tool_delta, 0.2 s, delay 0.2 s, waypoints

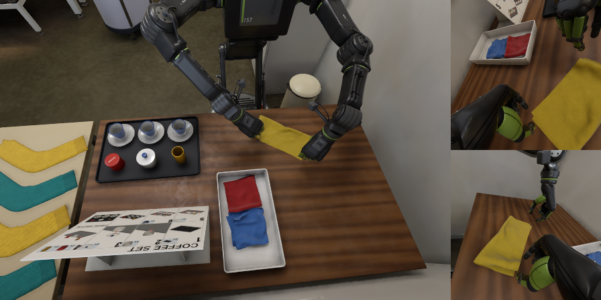R 123 721 459, 17 95 28, 86 0 -51, 17, tips 15 25 125, 15 69 126, 6 44 74, -10 40 66, -21 39 59. L 328 728 362, 17 94 30, 64 -33 69, 17, tips 15 -24 124, 15 -69 125, 7 -44 74, -10 -40 66, -21 -39 59. Base. Camera 802, 1 90 44, 100 -1 0

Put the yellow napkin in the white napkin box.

R501502488500497491501t500499500i500499500m500500500r500500500l500500499 L504504489502500496499t501499500i500500500r500499500l500500500 B500500500
